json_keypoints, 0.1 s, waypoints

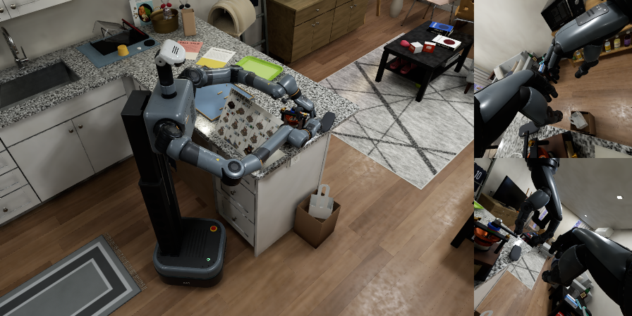R 712 106 283, 30 49 -82, 43 70 57, 40, tips 17 18 124, 26 75 125, 6 75 125, -13 40 66. L 666 178 292, 0 0 -100, -99 16 0, 30, tips 17 -24 124, 26 -70 125, 6 -70 125, -13 -41 67. Base. Camera 497 -1287 1494, -8 69 -71, 99 10 -2
{"right": {"points": [675.9, 47.7, 381.8, 699.5, 85.0, 266.2, 725.2, 127.0, 300.6], "thumb": [17.1, 18.5, 123.9], "index": [26.1, 75.2, 124.7], "middle": [5.6, 74.9, 124.7], "ring": [-13.1, 40.5, 66.3]}, "left": {"points": [666.4, 177.9, 411.9, 641.6, 181.9, 291.9, 691.0, 174.1, 291.9], "thumb": [16.7, -23.6, 123.6], "index": [25.6, -70.0, 124.9], "middle": [5.6, -70.1, 124.9], "ring": [-13.1, -40.6, 66.9]}, "base": [0.0, 0.0, 0.000]}

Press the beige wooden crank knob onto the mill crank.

{"right": {"points": [675.6, 47.9, 382.5, 698.6, 84.7, 266.5, 725.0, 127.7, 301.7], "thumb": [17.1, 18.2, 124.2], "index": [25.6, 74.3, 124.8], "middle": [5.6, 74.9, 125.2], "ring": [-13.4, 41.1, 65.7]}, "left": {"points": [659.0, 194.4, 439.7, 625.9, 199.9, 319.7, 691.9, 188.9, 319.7], "thumb": [16.7, -13.6, 123.6], "index": [26.6, -79.0, 124.9], "middle": [5.6, -79.1, 124.9], "ring": [-13.1, -40.3, 66.4]}}
